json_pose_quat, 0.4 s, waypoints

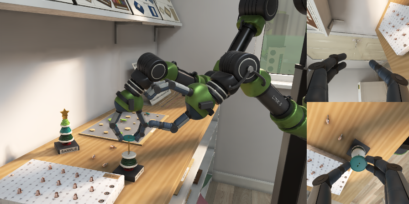R 581 139 938, 0 0 -100, -96 -27 0, 34, tips 0 -25 145, 12 25 146, -12 25 146. L 507 338 1092, 96 26 -13, -13 -3 -99, 53, tips 0 35 145, 12 -35 146, -12 -35 146. Base. Camera 512 907 1265, -1 -96 -26, -100 0 4
{"right": {"position": [0.581, 0.139, 0.938], "rotation": [0.002, 0.798, -0.603, 0.001], "gripper": 0.034, "thumb": [0.000, -0.025, 0.145], "index": [0.012, 0.025, 0.146], "middle": [-0.012, 0.025, 0.146]}, "left": {"position": [0.507, 0.338, 1.092], "rotation": [0.524, -0.597, 0.457, -0.401], "gripper": 0.053, "thumb": [0.000, 0.035, 0.145], "index": [0.012, -0.035, 0.146], "middle": [-0.012, -0.035, 0.146]}, "base": [0.000, 0.000, 0.000]}

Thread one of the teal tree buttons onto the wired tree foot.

{"right": {"position": [0.580, 0.139, 0.909], "gripper": 0.019, "thumb": [0.000, -0.011, 0.141], "index": [0.012, 0.012, 0.142], "middle": [-0.012, 0.011, 0.142]}, "left": {"thumb": [0.000, 0.036, 0.145], "index": [0.012, -0.034, 0.146], "middle": [-0.012, -0.034, 0.146]}}
